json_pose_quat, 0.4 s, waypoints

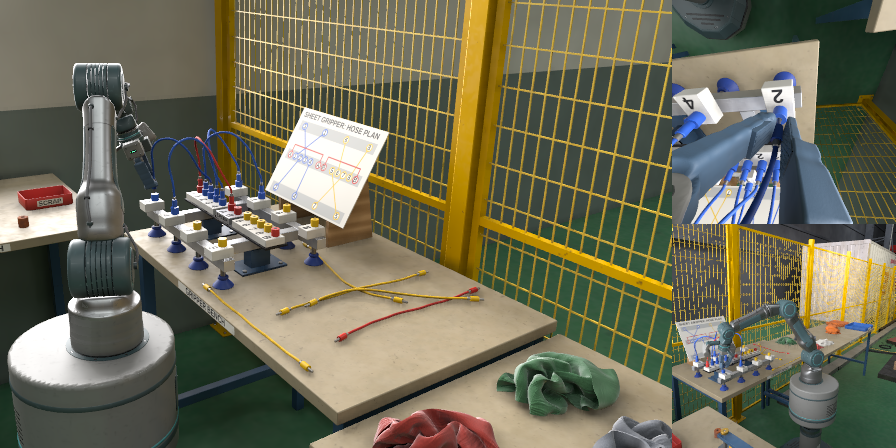R 261 559 1009, 34 -5 -94, 23 97 3, 12. Base. Camera -146 -1365 1599, 44 83 -34, 89 -46 4
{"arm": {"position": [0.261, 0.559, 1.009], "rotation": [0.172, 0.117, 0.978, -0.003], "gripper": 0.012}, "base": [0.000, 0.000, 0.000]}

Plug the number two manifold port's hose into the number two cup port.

{"arm": {"position": [0.261, 0.559, 1.001], "rotation": [0.171, 0.117, 0.978, -0.004], "gripper": 0.000}}
